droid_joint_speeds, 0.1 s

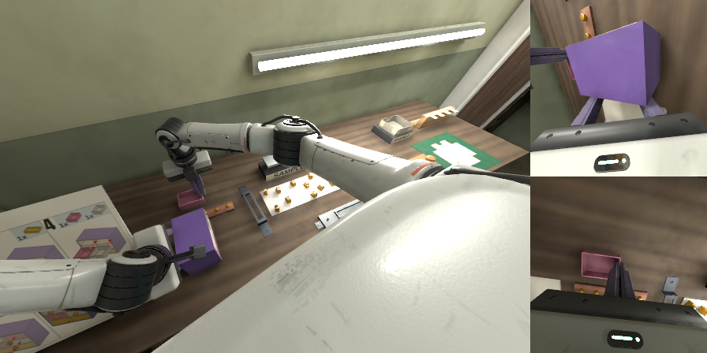R joints 71 6 -79 52 -110 85 -126, 569 -54 26, 0 0 -100, -16 -99 0, 2. L joints 101 16 -132 126 -140 65 31, 416 70 47, 52 -7 -85, -85 12 -52, 70. Torso joints 388. Base. Camera 135 -42 553, 54 -36 -76, -55 -84 0

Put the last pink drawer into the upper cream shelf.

[0.02, 0.02, 0.01, 0.04, 0.01, 0.03, 0.02, 1.00, 0.00, 0.00, 0.00, 0.00, 0.00, 0.00, 0.00, 0.45, 0.000, 0.000, 0.000, 0.00]
